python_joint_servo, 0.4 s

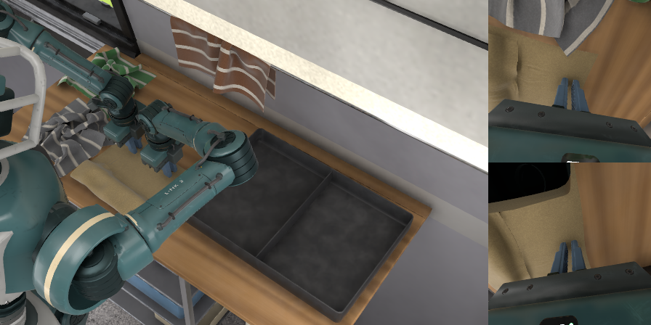R joints 95 12 -115 93 88 -64 -8, 450 -10 15, 10 1 -99, 99 -1 10, 9. L joints 100 27 -122 102 87 -59 -15, 454 109 15, 11 0 -99, 99 -1 11, 9. Torso joints 380. Base. Camera -255 -763 1290, 51 38 -78, 60 -80 0
right.servo_j([1.661, 0.211, -2.014, 1.622, 1.534, -1.120, -0.134])
right.gripper.move(0.009)
left.servo_j([1.748, 0.466, -2.135, 1.785, 1.516, -1.038, -0.264])
left.gripper.move(0.009)
torso.move(0.380)
base.move(0.000, 0.000, 0.000)

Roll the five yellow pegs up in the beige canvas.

right.servo_j([1.648, 0.204, -2.008, 1.566, 1.545, -1.122, -0.182])
left.servo_j([1.735, 0.455, -2.125, 1.727, 1.536, -1.042, -0.311])
